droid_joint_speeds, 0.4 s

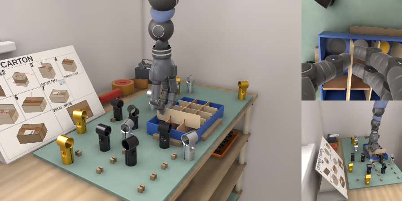R joints -40 133 -52 116 5 6 -72, 271 -786 97, -7 -1 -100, -99 -13 7, 0, tips 0 -11 176, 15 9 177, -15 8 177. Torso joints 876. Base. Camera 949 -264 470, -70 -60 -38, -65 76 -1

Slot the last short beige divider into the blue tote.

[-0.05, -0.03, 0.04, -0.02, 0.00, -0.03, 0.00, 1.00, 0.000, 0.000, 0.000, 0.000, 0.000, 0.000, 0.000, 0.000, 0.000, 0.000, 0.000, 0.000, 0.000]
